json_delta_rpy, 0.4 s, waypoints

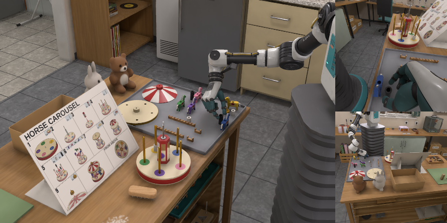R 338 -382 854, -37 34 -86, 68 73 0, 17, tips 15 24 124, 16 69 125, 6 44 74, -10 40 66, -21 40 59. Base. Camera 542 1182 1860, 1 -84 -54, -100 -1 0

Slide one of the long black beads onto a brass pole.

{"arm": {"position": {"x": -0.5, "y": -0.1, "z": -8.7}, "rotation": {"roll": -0.1, "pitch": 0.0, "yaw": 0.0}, "thumb": {"thumb_x": 0.2, "thumb_y": -0.1, "thumb_z": 0.0}, "index": {"index_x": -0.1, "index_y": 0.2, "index_z": 0.0}, "middle": {"middle_x": -0.2, "middle_y": -0.7, "middle_z": -0.6}, "ring": {"ring_x": 0.0, "ring_y": -0.1, "ring_z": -0.1}, "little": {"little_x": -0.6, "little_y": 0.0, "little_z": -0.6}}, "base": {"forward": -0.1, "left": 0.0, "turn_left": 0.0}}
